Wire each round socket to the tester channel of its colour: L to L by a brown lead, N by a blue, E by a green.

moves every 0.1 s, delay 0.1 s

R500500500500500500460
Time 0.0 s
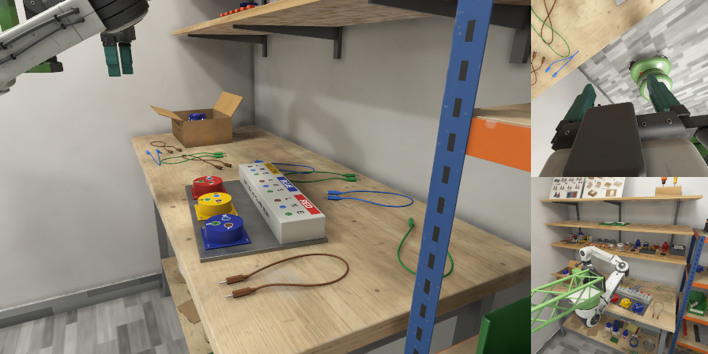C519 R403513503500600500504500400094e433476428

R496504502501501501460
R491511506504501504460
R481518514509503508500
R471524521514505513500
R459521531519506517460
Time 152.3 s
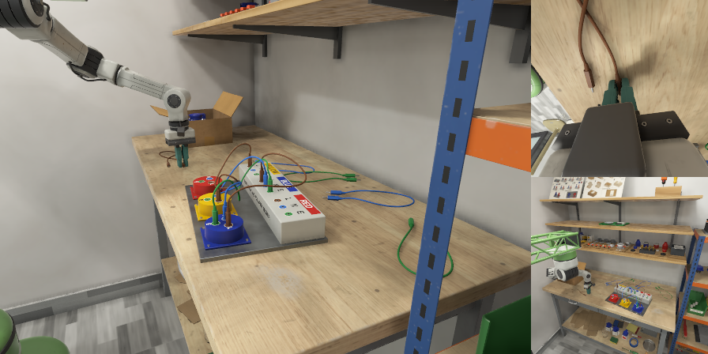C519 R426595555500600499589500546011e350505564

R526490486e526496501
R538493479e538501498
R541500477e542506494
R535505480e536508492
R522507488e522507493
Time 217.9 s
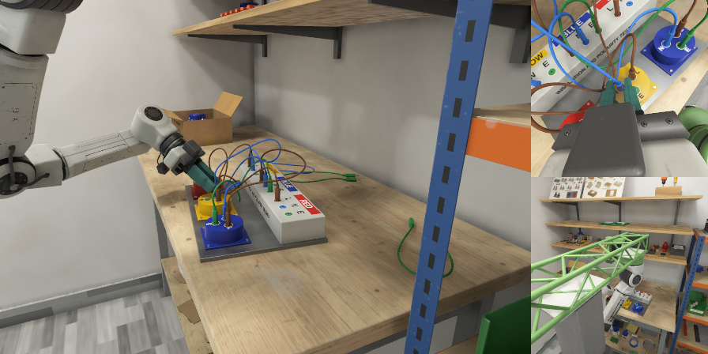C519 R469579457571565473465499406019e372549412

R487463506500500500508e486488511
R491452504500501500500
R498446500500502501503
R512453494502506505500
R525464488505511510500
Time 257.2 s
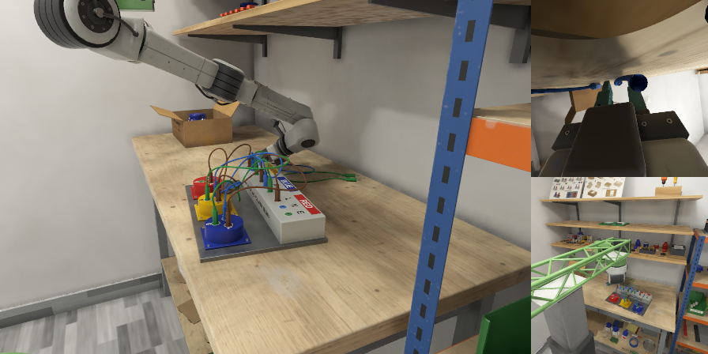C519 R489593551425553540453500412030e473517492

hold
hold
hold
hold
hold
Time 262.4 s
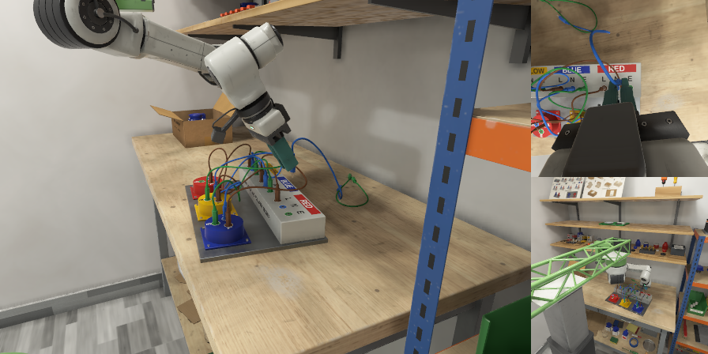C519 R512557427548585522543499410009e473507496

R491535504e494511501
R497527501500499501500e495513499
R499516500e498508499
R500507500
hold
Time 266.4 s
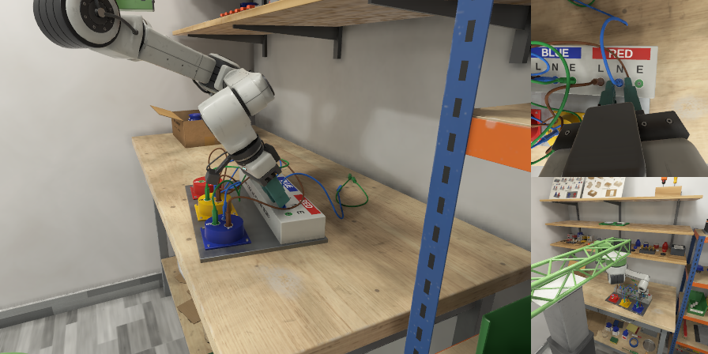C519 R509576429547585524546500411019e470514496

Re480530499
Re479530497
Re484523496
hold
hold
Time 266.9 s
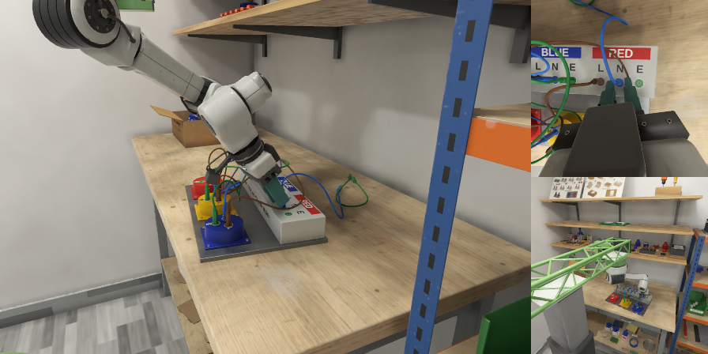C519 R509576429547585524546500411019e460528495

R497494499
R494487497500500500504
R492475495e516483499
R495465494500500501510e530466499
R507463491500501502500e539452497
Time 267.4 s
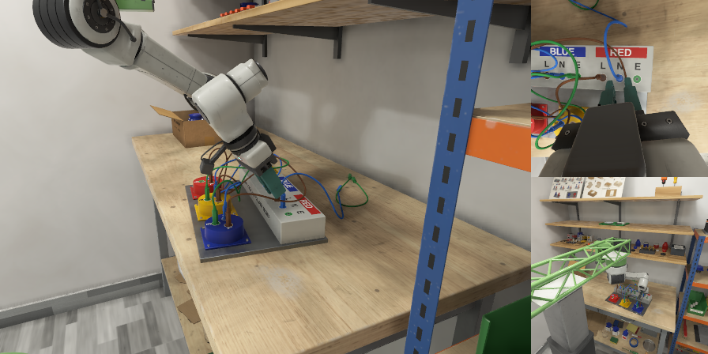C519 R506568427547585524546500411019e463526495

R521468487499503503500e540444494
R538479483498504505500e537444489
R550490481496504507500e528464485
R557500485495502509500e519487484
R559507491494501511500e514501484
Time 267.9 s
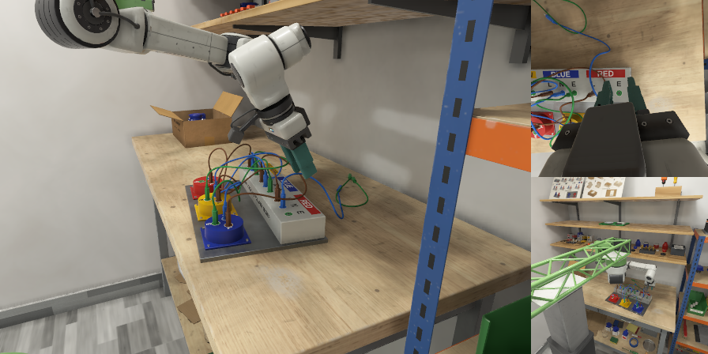C519 R524557419540590519541500409029e482501490

R559512499493500514500
R558516504493498515500
R554518507493497515500
R550518507493497514500
R544517510493500513500
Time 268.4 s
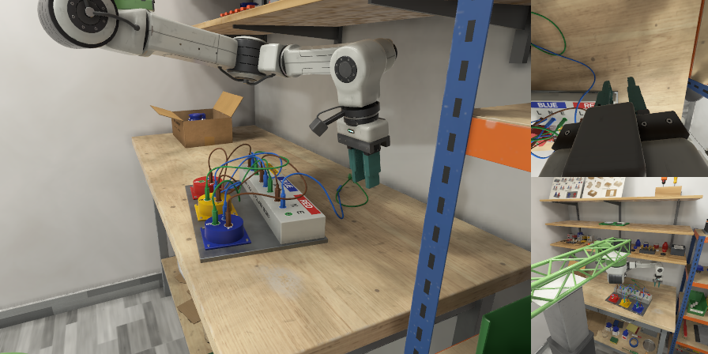C519 R554563420515599508544500410029e490503479

R537515513494505513500
R526515518495511512500
R511514525496520511500
R498512533497528511500
R490510537498533510500
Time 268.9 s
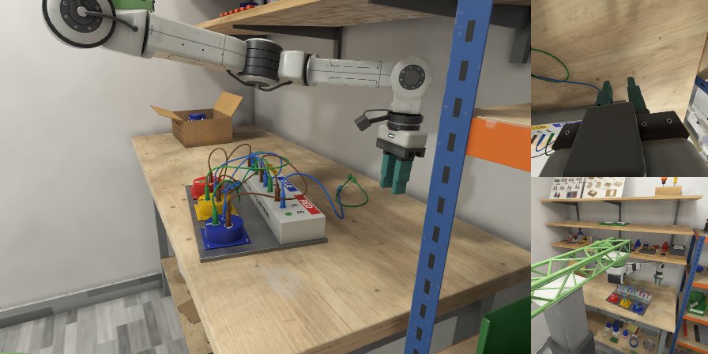C519 R568570429492600498524500403029e498505465

R487509540500535509500
R487509544502535509500
R489508545503535509500
R491508547504535509500
R493507549505536509500e500492504
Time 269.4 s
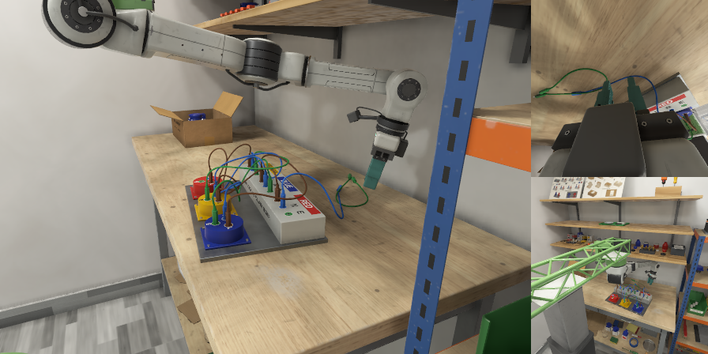C519 R562575451476597510462500408029e497505467

R495507550506536508500e500492506
R498507551507535507500
R501507551507535506500
R505507550508536505500
R508507549509536504500
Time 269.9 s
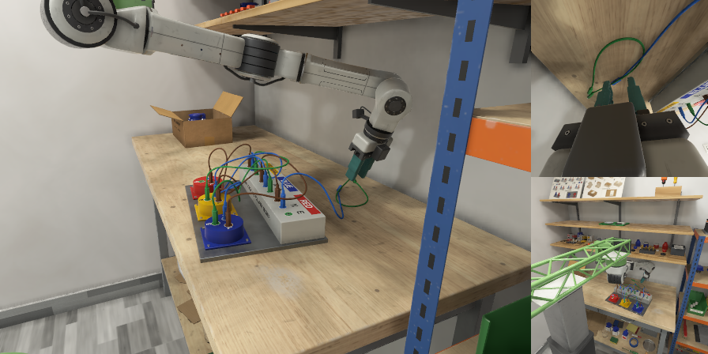C519 R561579479479591537413500450029e496502471

R510507546510534503500
R511505542509531501500e488495520
R510504533507526500500e490495518
R507503523505518500500
R505502512503511500500
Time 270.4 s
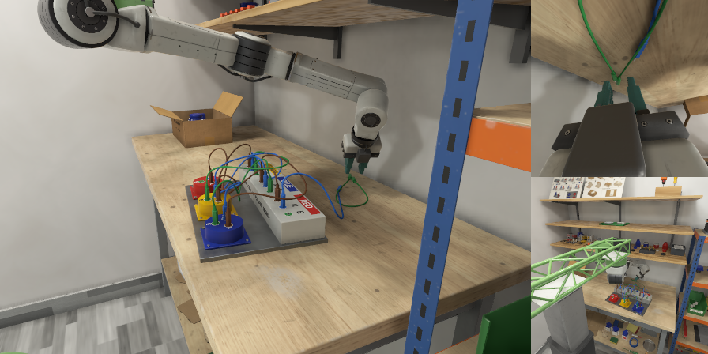C519 R566583500502583556400500504029e490501480

hold
hold
hold
R501502512500502500500
R503506525500504500500
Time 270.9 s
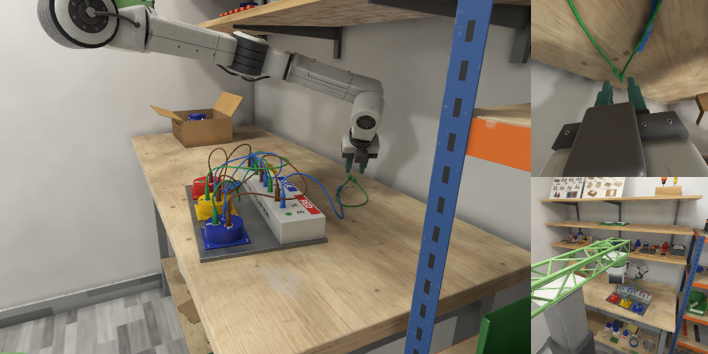C519 R567583503506582557401500511029e489500482

R503511536500506500500
R504514538500508499500
R503516533500506499500
R503516524500504500500
R502514513
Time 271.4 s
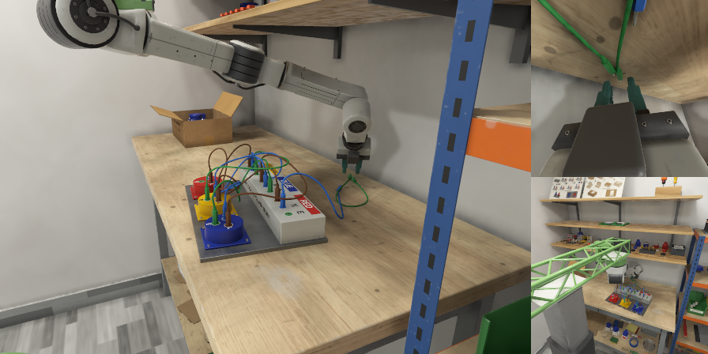C519 R569590520512582556402500521029e487506483

R501509506500501500471
R500505502
hold
R500501500
hold
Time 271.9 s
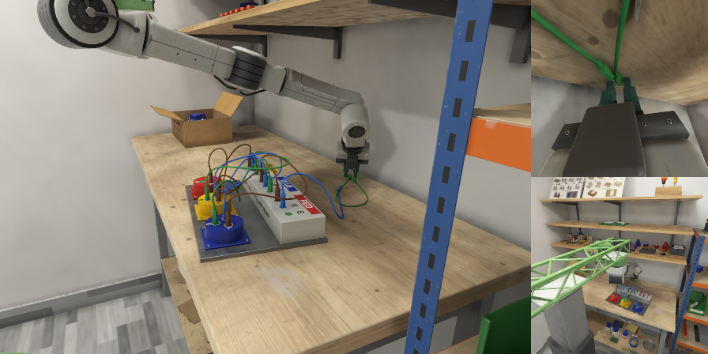C519 R569594523513582556403500522014e488509480

hold
hold
R498495500
R496488500500498500500
R490482499500494500500
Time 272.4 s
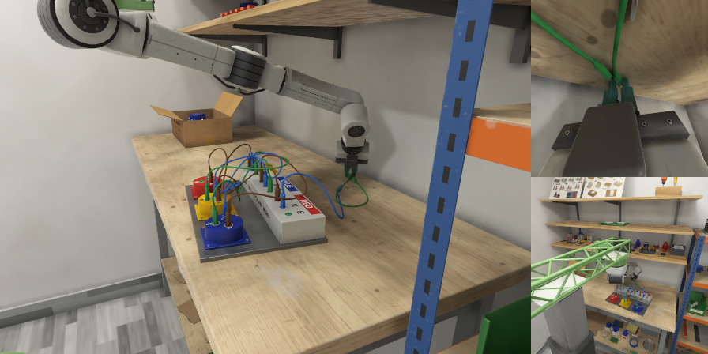C519 R569592523512582556402500522011e487509481

R480482498500489500500e492484517
R467487498500481500500e488485518
R455492496500475500500e485490519
R447498494500470500500e483496518
R443501494500468501500e483500516
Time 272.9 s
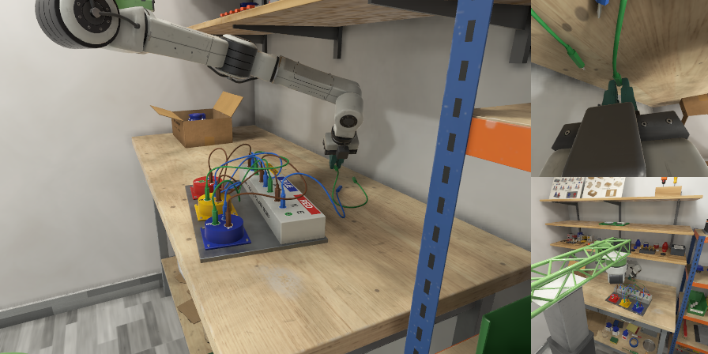C519 R553586521496582557400501491011e482502490

R443503494499468501500e484503515
R445504494499469501500
R454507494500473501500
R465510494500480501500
R479512496500488501500
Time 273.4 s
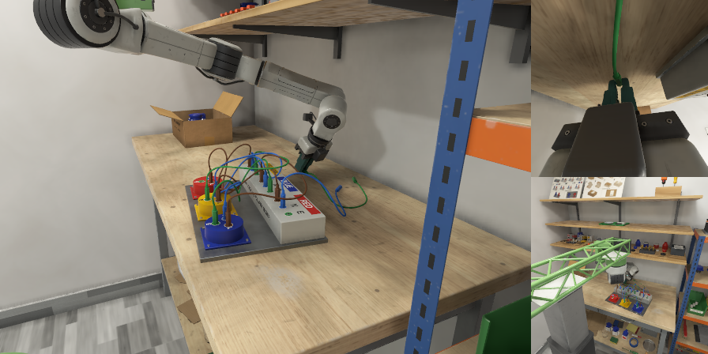C519 R526588518467582547418500442011e472504499

R489512499500494500500
R496511499500497500500
R499507500500499500519
hold
hold
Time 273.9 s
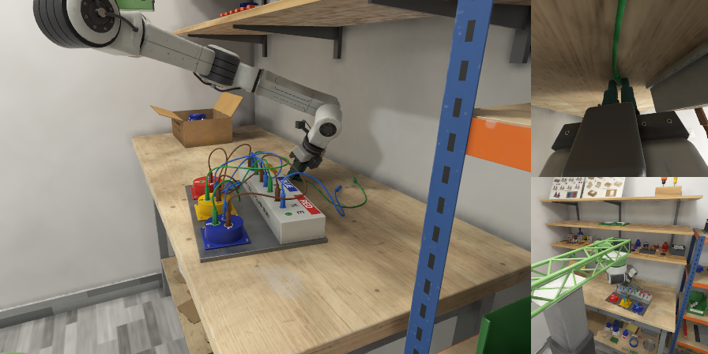C519 R522593518463582544424500435011e470508498

hold
hold
hold
hold
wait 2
Re498505500
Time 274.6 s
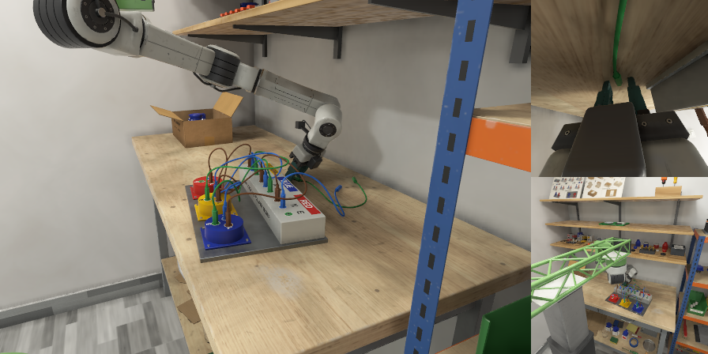C519 R522593518463582544424500435030e470508498

Re495509500
R500499500
R500494500500501500500
R500487499500503500500
R502479499501508500500
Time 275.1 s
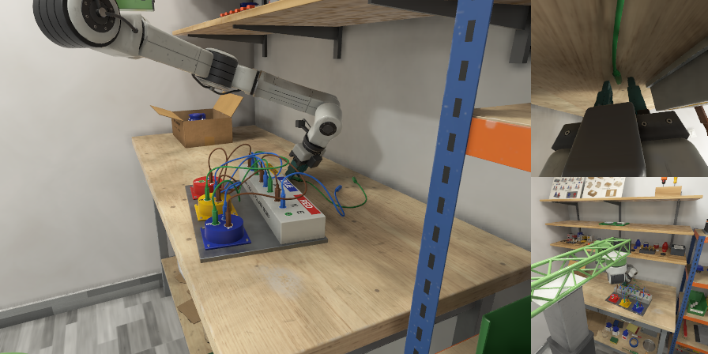C519 R522592518463582544423500436030e469510499

R504473499501516501500
R507471498502524501500
R510471496503531501500
R512471493504535501500e490469513
R513472490504536501500e486474513
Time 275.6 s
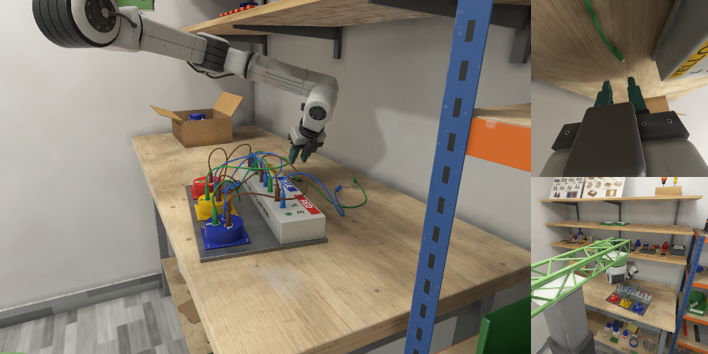C519 R526578516484580558404501472030e464500505

R515473486504536501500e479491513
R517475484504534500500e476503512
R520483480506530499500e488501506
R524494477508525497500e499509499
R531510472511518496500e515521489
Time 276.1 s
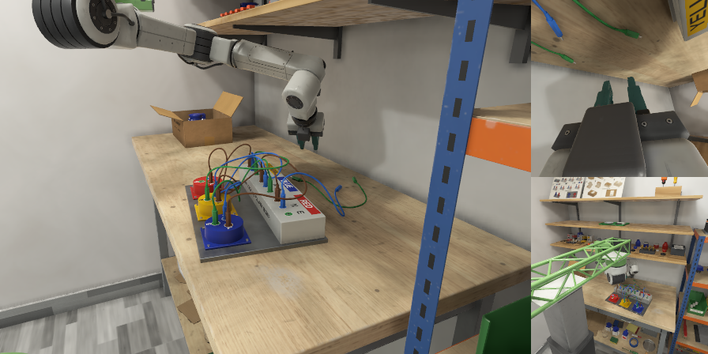C519 R535566508522573564406500533030e455494511

R534523471512511494500
R533530471513506494500
R529529475512503494500
R520523482508502495500
R511515490505501497500
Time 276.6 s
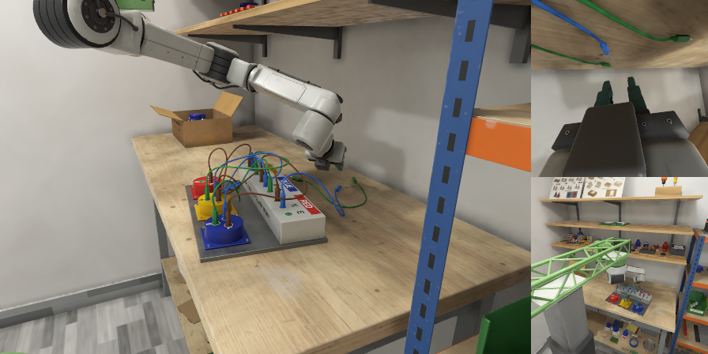C519 R551578494539556573412500548030e469506500

R505507496
hold
hold
R499501500
R499509500
R499518500
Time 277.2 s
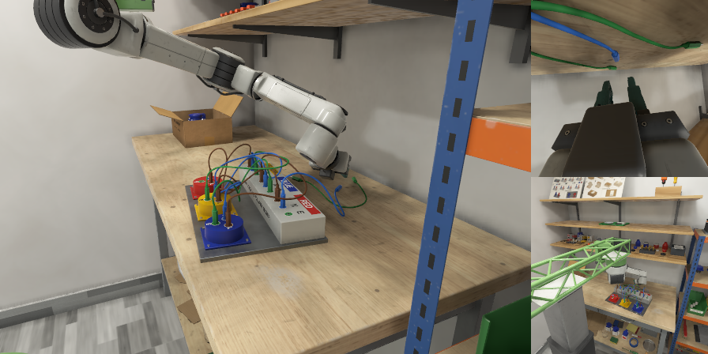C519 R553581492541553574412500548030e473510495

R500523500
R501522502
R501516503
R501510502500501500470
R501504501
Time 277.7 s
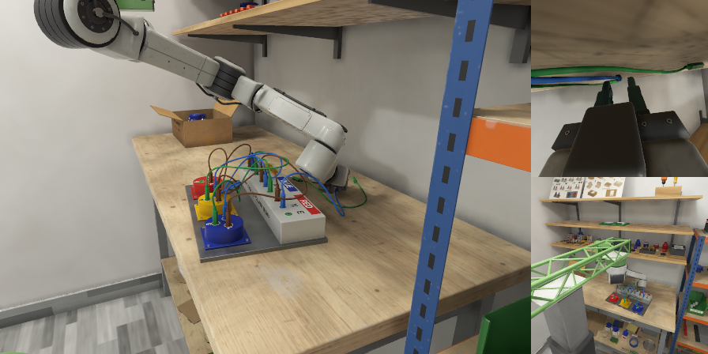C519 R554592493541553574412500548030e473516492

R500502500500500500500
hold
hold
hold
hold
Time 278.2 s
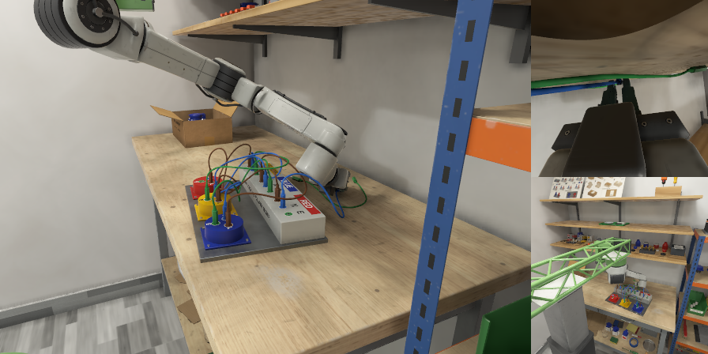C519 R554593493541553574413500549012e473517492

hold
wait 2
R499495501
R498486501
R494472501498498501500
R487463502496495502500
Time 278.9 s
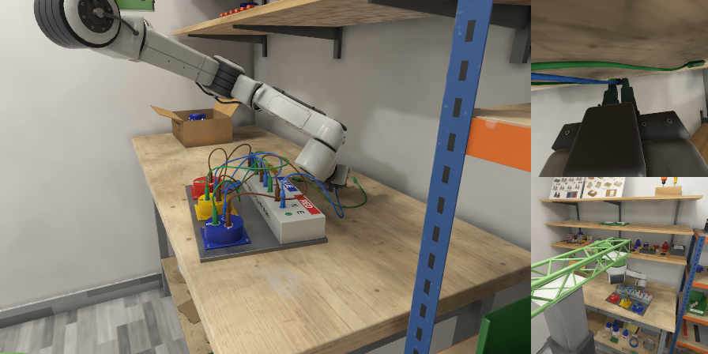C519 R553589493541553574412500548011e473515493

R473458504493490503500
R460458505490486504500e479476524
R450461505486483505500
R443465503483480506500
R439469501481478505500e465482523
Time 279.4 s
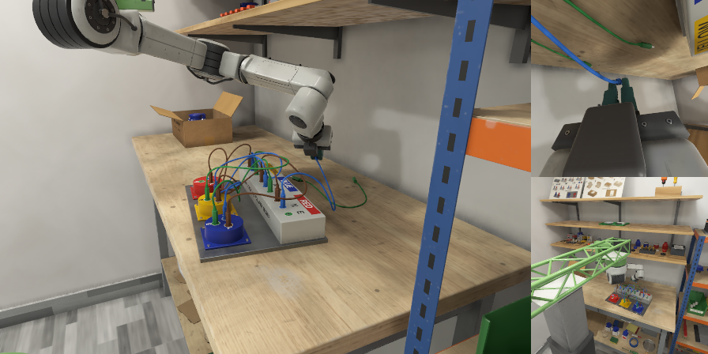C519 R534568495521569569404501528011e463504504

R438471499480477503500e465468523
R437475496479476502500e458479521
R437480494477475500500e448494518
R438486492476473498500e438504516
R441491491476472496500e432506512
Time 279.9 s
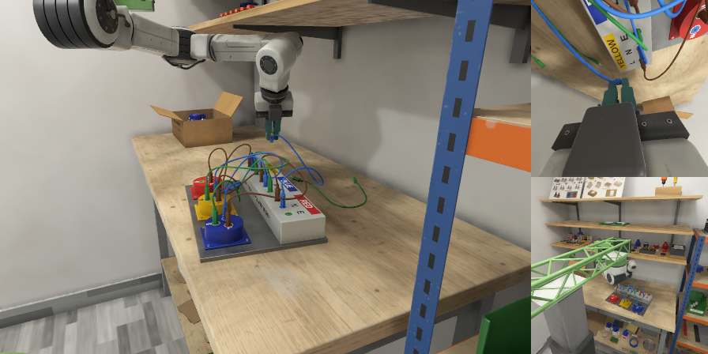C519 R505555493497589545401501490011e441495516

R445496490477472493500e426504507
R449499490477472490500e418511499
R454502491478472488500
R459504494479472486500
R463505498481473484500
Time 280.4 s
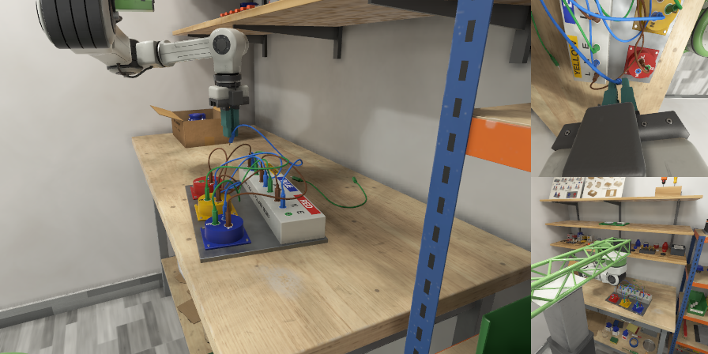C519 R475553488502600499421501438011e400501517

R466506502483473482500
R470509505486474482500
R474513508489477483500
R480523508492482486500
R487533507495488490500e475530448
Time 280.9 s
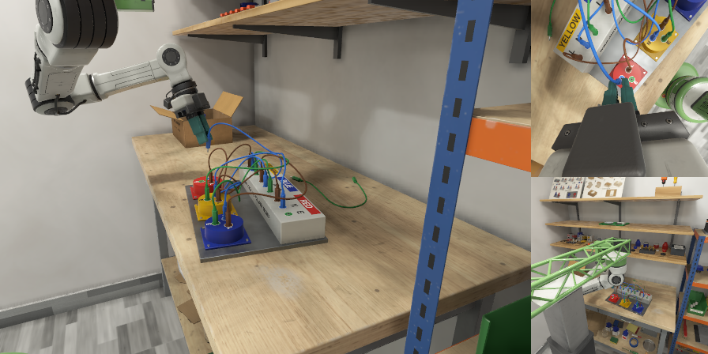C519 R458559490539591482457500410011e360524489

R497536503498494495500
R504533499
R506523498
R505512498
R503504499
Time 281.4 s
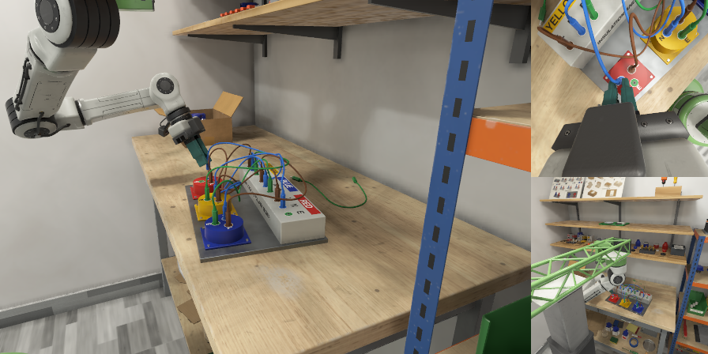C519 R458574491546587483465500406011e355536473

hold
hold
hold
R500502498
R500506497
R500507498
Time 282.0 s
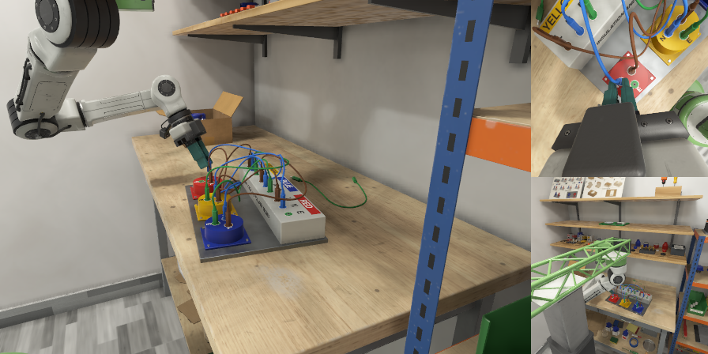C519 R459576490546587483465500406011e355536473

R500507500
R500506500
R500504500
hold
hold
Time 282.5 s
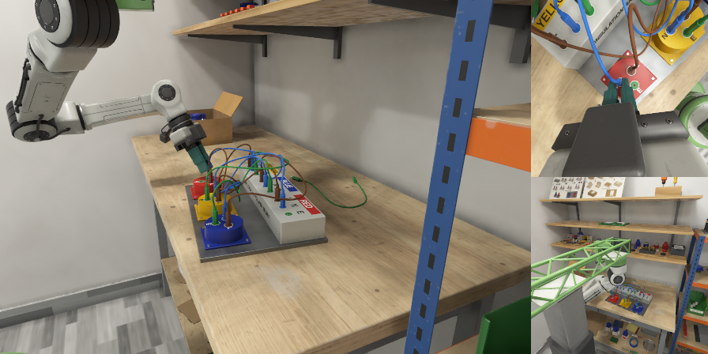C519 R459579490546587483465500406011e355537471

R500501500500499500500
hold
R500501500500500500500
hold
R500502500
R500506499
R500510499
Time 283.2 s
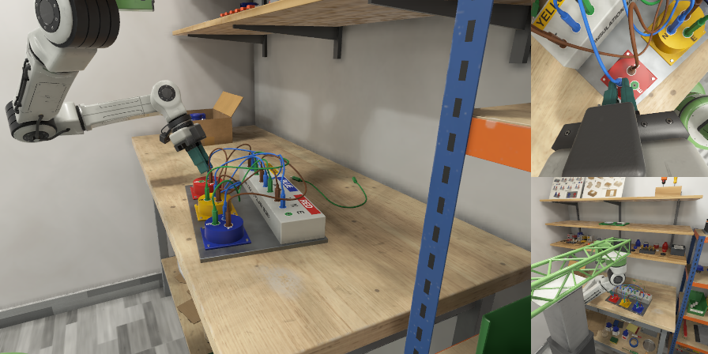C519 R459579490547587483465500406011e355538471

R500513500
R500515500
R500513499
hold
hold
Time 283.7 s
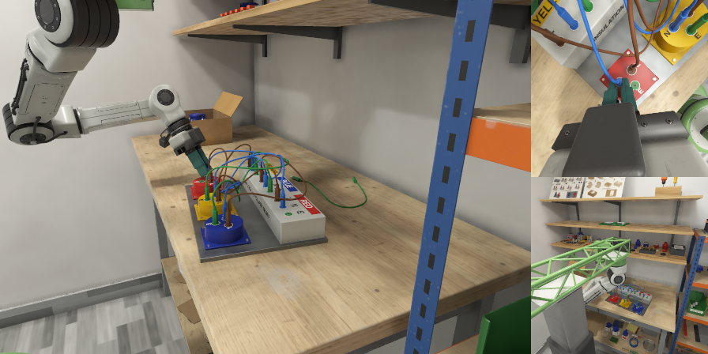C519 R459581490549586483465501406011e355539469

hold
R500504499
R500498499
R500497499
hold
hold
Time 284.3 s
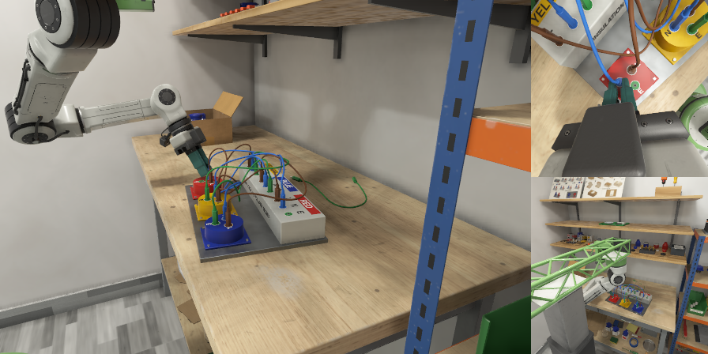C519 R459581490546587483465500406011e355538470

R500497499500500500510
R500497499500500500508
hold
hold
hold
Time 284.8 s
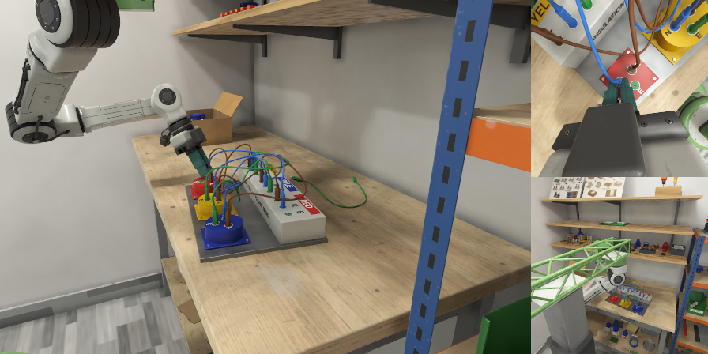C519 R459581490546587484466501406011e355538470

hold
hold
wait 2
R497494501
R494486503500500500503
R492473504
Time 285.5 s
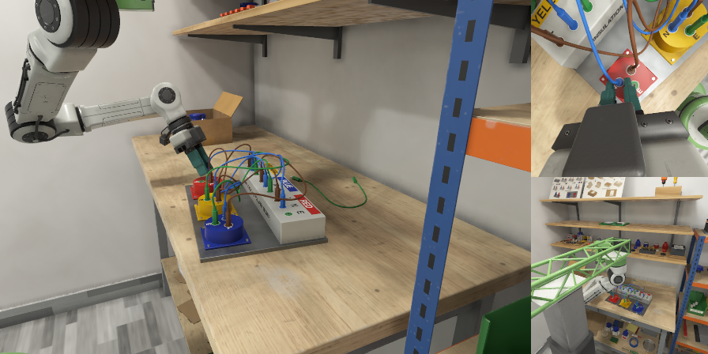C519 R458580490546587483465500406019e355538470

R492460503499500500508
R495450504
R501446506500501501503
R511453514501503503500
R522465523502505505500
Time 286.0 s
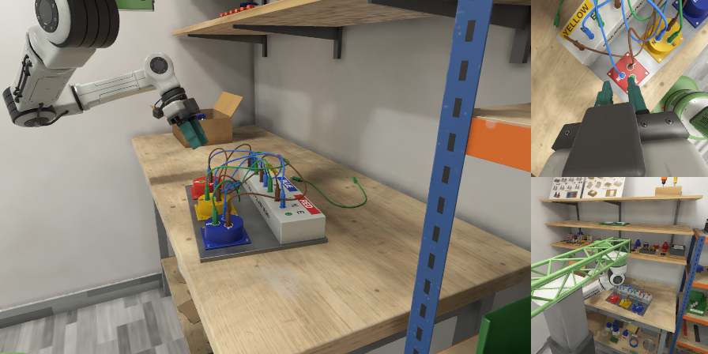C519 R456558493546587483465500406030e353528479

R533482534503506506500
R541495542504507507500e550473551
R544505546504507508500e555474546
R544512547505507508500
R542518546505507508500
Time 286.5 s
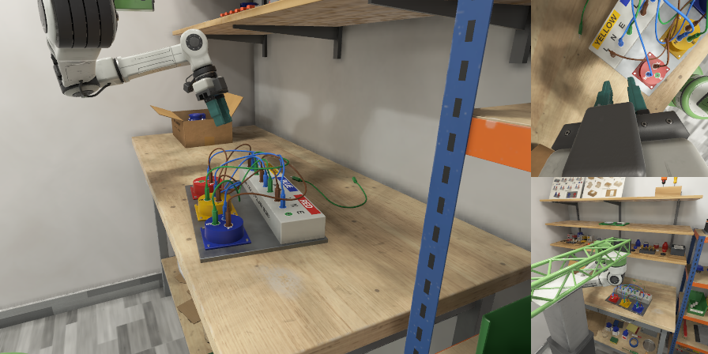C519 R473549511532593483454499411030e375513505

R540522544505507508500
R539524544506507507500
R538523543507507507500e558488513
R536522535508507510500e560483510
R532521523511507513500
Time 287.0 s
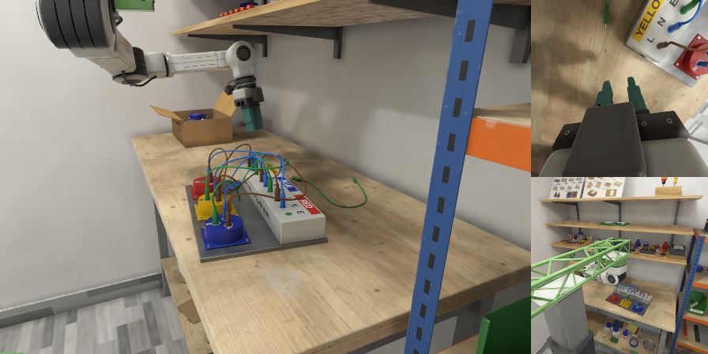C519 R495560534517598488443499418030e406506517

R526522504516508518500
R521523487520508523500
R519523475523508525500
R519522471525508526500
R521519469527508526500
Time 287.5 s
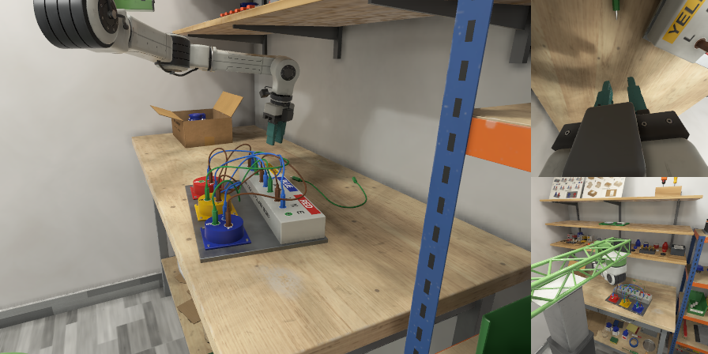C519 R509572534482597516432499427030e439499516

R524517468527508525500
R525515468526508522500
R523513471523507519500
R518509478517505514500
R512505486511503508500
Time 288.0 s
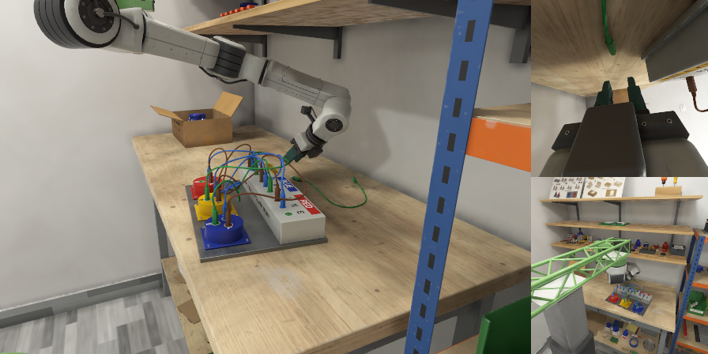C519 R521580518451564560422500437030e477504494

R506502494506502504500
hold
R500500500
hold
R500501499
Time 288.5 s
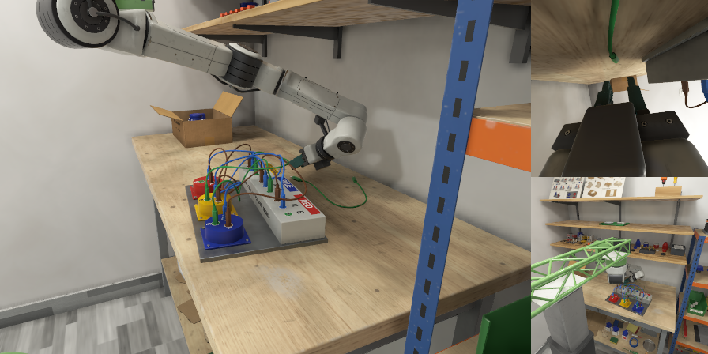C519 R524582514449553568420500440030e485507485

R501508498500498500500
R503517498500496500500
R502521499
R499520501500498500500
R498515501
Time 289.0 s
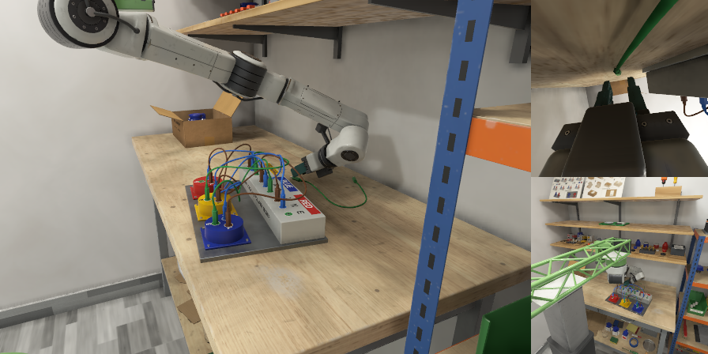C519 R525589514446552566423500437030e487512479

R499509501500500499470
R499504501
R499502501
hold
hold
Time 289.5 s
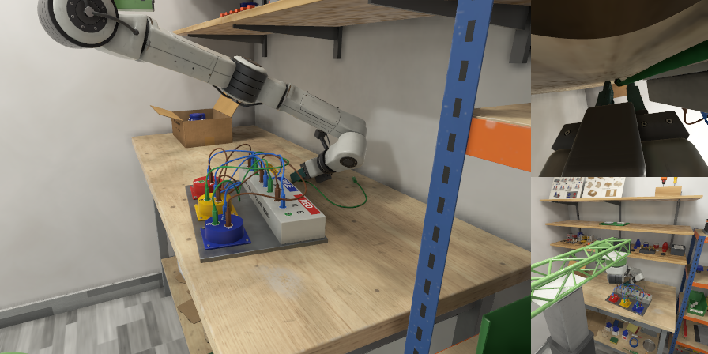C519 R524593514445553565423500436022e488515477

hold
hold
hold
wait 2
R501496500499500499500e501493503
R502490496497499498500
